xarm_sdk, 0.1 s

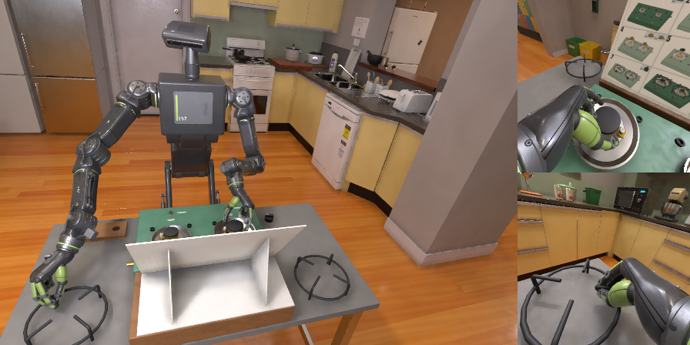R 728 -419 46, 52 11 -85, 56 -80 24, 0, tips 16 45 123, 24 51 125, 5 47 123, -10 43 56, -22 42 51. L 546 115 106, 49 -41 -77, -63 -77 0, 48, tips 15 -4 124, 15 -90 125, 6 -44 70, -10 -41 61, -21 -39 56. Camera 1334 -94 799, -82 28 -50, 26 96 11
right.set_servo_cartesian([727.7, -419.4, 46.5, 164.4, -28.4, 42.5])
right.set_gripper_position(0)
right.move_thumb(15.6, 45.0, 123.1)
right.move_index(24.2, 50.6, 125.3)
right.move_middle(4.9, 46.9, 123.1)
right.move_ring(-10.1, 43.0, 56.0)
right.move_little(-21.7, 41.5, 51.1)
left.set_servo_cartesian([545.5, 115.2, 106.1, 179.6, -40.0, -39.2])
left.set_gripper_position(429)
left.move_thumb(15.5, -3.6, 124.4)
left.move_index(14.8, -90.1, 125.3)
left.move_middle(6.3, -44.0, 70.2)
left.move_ring(-10.1, -40.9, 60.8)
left.move_little(-21.5, -39.0, 55.6)

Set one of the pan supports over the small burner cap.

right.set_servo_cartesian([727.5, -419.4, 47.3, 164.3, -28.4, 42.6])
right.set_gripper_position(3)
right.move_thumb(17.5, 59.6, 117.0)
right.move_index(20.8, 39.9, 120.5)
right.move_middle(5.0, 42.9, 120.9)
right.move_ring(-10.2, 43.3, 55.8)
right.move_little(-21.2, 41.3, 51.5)
left.set_servo_cartesian([542.9, 118.5, 120.8, 179.7, -40.0, -39.2])
left.set_gripper_position(456)
left.move_thumb(14.9, 0.8, 124.4)
left.move_index(14.8, -94.8, 125.3)
left.move_middle(6.3, -43.6, 73.4)
left.move_ring(-10.1, -41.0, 61.9)
left.move_little(-21.4, -38.9, 57.3)
